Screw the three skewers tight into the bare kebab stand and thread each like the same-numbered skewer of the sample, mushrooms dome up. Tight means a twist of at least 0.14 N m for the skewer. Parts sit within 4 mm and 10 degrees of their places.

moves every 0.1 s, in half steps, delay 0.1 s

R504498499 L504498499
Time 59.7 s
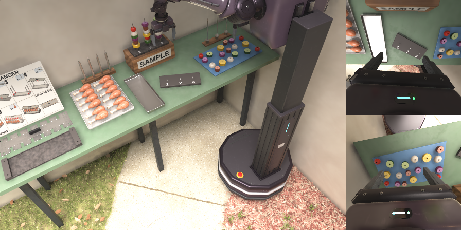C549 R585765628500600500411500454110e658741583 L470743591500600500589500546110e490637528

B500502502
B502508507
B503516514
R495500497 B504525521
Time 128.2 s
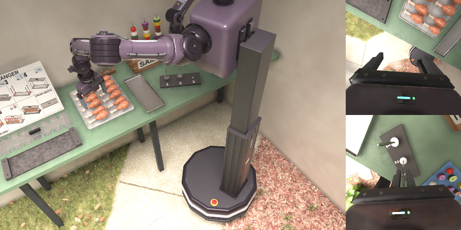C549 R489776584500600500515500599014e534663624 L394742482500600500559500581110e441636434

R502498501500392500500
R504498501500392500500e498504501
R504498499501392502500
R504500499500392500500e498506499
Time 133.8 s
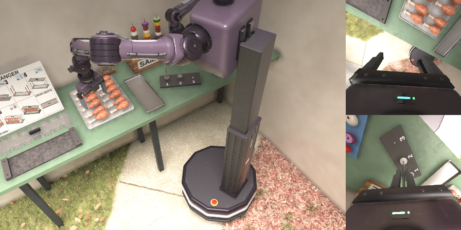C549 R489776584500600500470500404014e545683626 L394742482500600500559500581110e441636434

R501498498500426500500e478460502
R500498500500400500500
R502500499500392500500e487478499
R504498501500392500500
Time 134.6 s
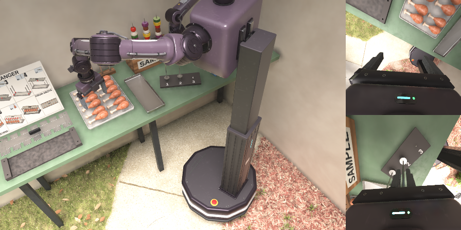C549 R489776584501600500584499446014e540673626 L394742482500600500559500581110e440636434

R504498499500392500500
R502498499500392500500e484476496
R502498501500390500500
R502498501500392500500
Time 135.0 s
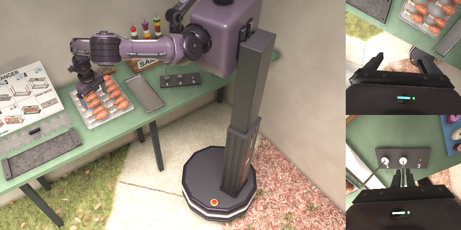C549 R489776584500600500596500526014e537669626 L394742482500600500559500581110e441636434

R504500499498392501500e484474494
R504500501498392501500
R502498501501392502500
R502498499501392502500e498502501
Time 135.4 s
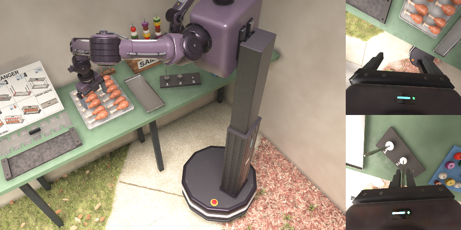C549 R489776584500600500545500589014e534663624 L394742482500600500559500581110e440636434

R504498499500392500500
R504500501500392500500e498506499
R502500501500392500500
R504500501500392500500e501506502
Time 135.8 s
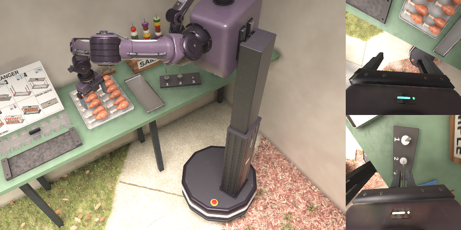C549 R489776584500600500464500593014e534663624 L394742482500600500559500581110e441636434

R502498499500392500500
R504500501500392500500e498504499
R502498501500392500500
R504498501500392500500
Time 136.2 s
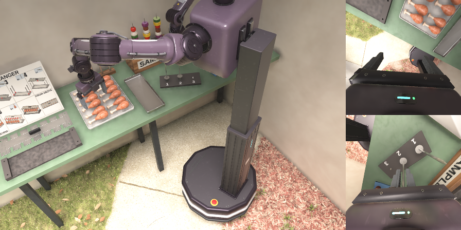C549 R489776584500600500407500536014e534663624 L394742482500600500559500581110e441636434

R502498499500392500500
R502500499500422500500
R502498499498466501500
R504498501
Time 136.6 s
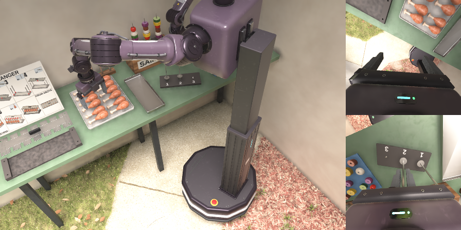C549 R489776584500600500407500464014e531658622 L394742482500600500559500580110e441637434

R504500501500500500486
hold
hold
hold
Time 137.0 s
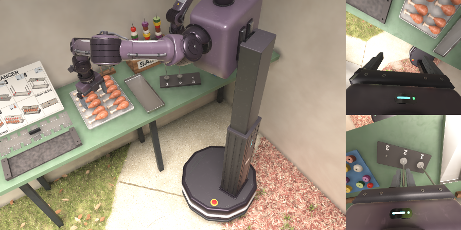C549 R489776584500600500408500460014e531658622 L394742482500600500559500581110e441637434

hold
hold
hold
R502498501500528500500
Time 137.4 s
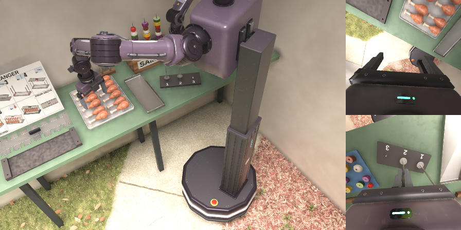C549 R489776584500600500408500460005e531658622 L394742482500600500559500580110e441637434

R502498501500574500500
R504498501500602500500
R504498501500608500500
R502498501500608500500
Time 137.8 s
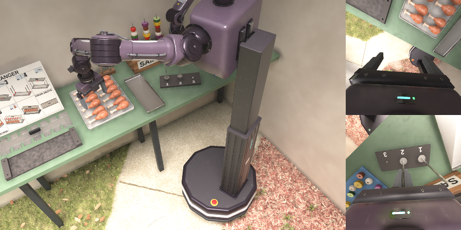C549 R489776584500600500400500507005e534662624 L394742482500600500559500581110e441637433

R504498501500608500500
R504498501500608500500
R504498501500608500500
R504498501500608500500
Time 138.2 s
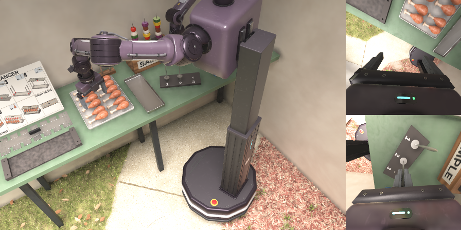C549 R489776584500600500438500579005e537668626 L394742482500600500559500581110e441637433

R504498499500608500500e504520499
R504498499500608500500
R504498501500608500500
R504498499500608500500
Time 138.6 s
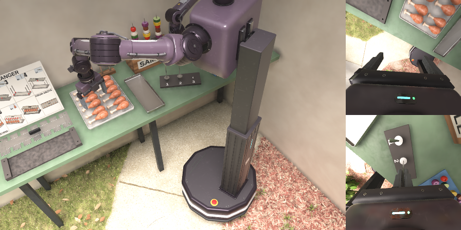C549 R489776584500600500516500599005e540673626 L394742482500600500559500580110e441636434

R504498499500608500500
R502498501500608500500e506514500
R502498501500608500500
R504498499500608500500
